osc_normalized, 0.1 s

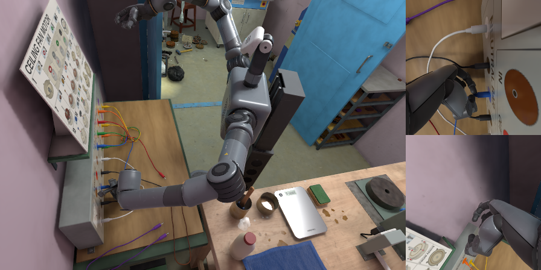R 624 -95 508, 50 66 -57, 67 -71 -23, 18, tips 17 23 107, 26 70 109, 6 44 75, -13 40 66. L 546 393 66, 72 -51 -46, 38 -26 89, 0, tips 14 -36 108, 24 -51 109, 6 -45 63, -14 -43 56. Base. Camera 260 825 951, -5 -67 -74, -98 -9 16

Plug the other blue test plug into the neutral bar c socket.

[0.000, 0.000, 0.000, 0.000, 0.000, 0.000, 0.63, 0.000, 0.000, 0.000, 0.000, 0.000, 0.000, 0.000, 0.000, 0.000, 0.000, 0.000, 0.000, 0.000, -0.004, -0.004, 0.000, 0.000, 0.000, 0.99, 0.000, 0.000, 0.000, 0.000, 0.000, 0.000, 0.000, 0.000, 0.000, 0.000, 0.000, 0.000, 0.000, 0.000, 0.000]
